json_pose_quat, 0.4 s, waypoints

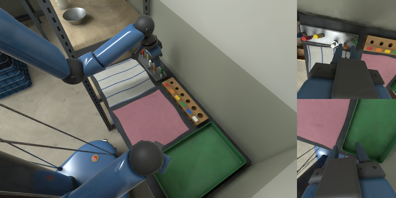R 414 -143 89, 22 17 -96, 63 -78 1, 56. L 587 277 91, 24 4 -97, 15 -99 0, 27. Base. Camera 340 -272 695, 19 51 -84, 93 -37 -1
{"right": {"position": [0.414, -0.143, 0.089], "rotation": [0.044, -0.934, -0.330, -0.132], "gripper": 0.056}, "left": {"position": [0.587, 0.277, 0.091], "rotation": [0.010, -0.990, -0.077, -0.121], "gripper": 0.027}, "base": [0.000, 0.000, 0.000]}

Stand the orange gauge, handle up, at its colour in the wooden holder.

{"right": {"position": [0.413, -0.143, 0.088]}, "left": {"position": [0.584, 0.279, 0.052]}}
